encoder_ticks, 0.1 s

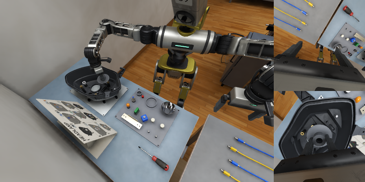R joints 88 99 -86 112 -88 93 -120, 306 -471 183, -1 1 -100, 72 69 0, 40. L joints 124 44 -103 86 -66 103 -138, 459 240 366, 0 0 -100, 0 -100 0, 110. Torso joints 392. Base. Camera 763 -15 836, -52 -23 -82, -32 94 -7
3050,3173,1074,3322,1047,3102,678,40,3464,2548,876,3031,1295,3217,482,110,392,0,0,2048

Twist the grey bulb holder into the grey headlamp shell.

3038,3180,1024,3197,1025,3046,541,30,3464,2547,876,3031,1295,3217,482,110,392,0,0,2048
